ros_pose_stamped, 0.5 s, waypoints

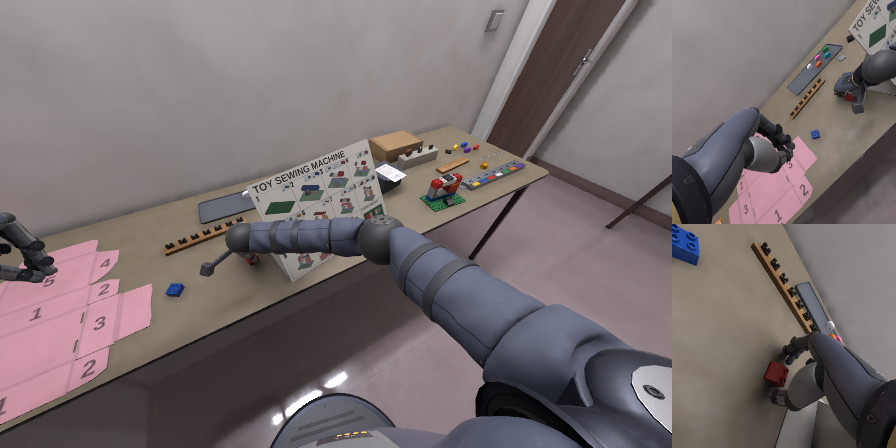R 601 145 20, 11 -18 -98, 84 54 0, 47, tips 15 16 124, 23 78 125, 6 78 126, -10 40 66, -22 39 60. L 398 360 321, 0 0 -100, -100 0 0, 0, tips 15 -41 124, 23 -50 125, 6 -49 125, -10 -41 60, -22 -40 55. Base. Head -13 46. Camera 129 -18 599, 68 -16 -72, -23 -97 0
right_pose: {position: {x: 0.6008, y: 0.1454, z: 0.0200}, orientation: {x: 0.479, y: 0.871, z: -0.051, w: 0.093}}
right_gripper: {position: 0.0466}
right_thumb: {thumb_x: 0.0153, thumb_y: 0.0162, thumb_z: 0.1241}
right_index: {index_x: 0.0234, index_y: 0.0778, index_z: 0.1251}
right_middle: {middle_x: 0.0060, middle_y: 0.0779, middle_z: 0.1258}
right_ring: {ring_x: -0.0101, ring_y: 0.0404, ring_z: 0.0661}
right_little: {little_x: -0.0216, little_y: 0.0394, little_z: 0.0598}
left_pose: {position: {x: 0.3978, y: 0.3602, z: 0.3211}, orientation: {x: -0.707, y: 0.707, z: -0.001, w: 0.000}}
left_gripper: {position: 0.0000}
left_thumb: {thumb_x: 0.0150, thumb_y: -0.0412, thumb_z: 0.1235}
left_index: {index_x: 0.0234, index_y: -0.0500, index_z: 0.1252}
left_middle: {middle_x: 0.0059, middle_y: -0.0495, middle_z: 0.1246}
left_ring: {ring_x: -0.0098, ring_y: -0.0411, ring_z: 0.0602}
left_little: {little_x: -0.0216, little_y: -0.0403, little_z: 0.0548}
base: {forward: 0.0000, left: 0.0000, turn_left: 0.000}
head: {pan: -0.231, tilt: 0.800}

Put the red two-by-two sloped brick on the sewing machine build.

right_pose: {position: {x: 0.6009, y: 0.1456, z: 0.0188}, orientation: {x: 0.480, y: 0.871, z: -0.050, w: 0.093}}
right_gripper: {position: 0.0352}
right_thumb: {thumb_x: 0.0154, thumb_y: 0.0222, thumb_z: 0.1241}
right_index: {index_x: 0.0234, index_y: 0.0728, index_z: 0.1251}
right_middle: {middle_x: 0.0060, middle_y: 0.0719, middle_z: 0.1248}
right_ring: {ring_x: -0.0103, ring_y: 0.0402, ring_z: 0.0655}
right_little: {little_x: -0.0208, little_y: 0.0394, little_z: 0.0592}
left_pose: {position: {x: 0.3976, y: 0.3599, z: 0.3212}, orientation: {x: -0.707, y: 0.707, z: -0.001, w: 0.000}}
left_thumb: {thumb_x: 0.0151, thumb_y: -0.0435, thumb_z: 0.1227}
left_index: {index_x: 0.0234, index_y: -0.0487, index_z: 0.1250}
left_middle: {middle_x: 0.0061, middle_y: -0.0485, middle_z: 0.1240}
left_ring: {ring_x: -0.0099, ring_y: -0.0411, ring_z: 0.0595}
left_little: {little_x: -0.0207, little_y: -0.0402, little_z: 0.0542}
base: {forward: 0.0000, left: 0.0000, turn_left: 0.001}
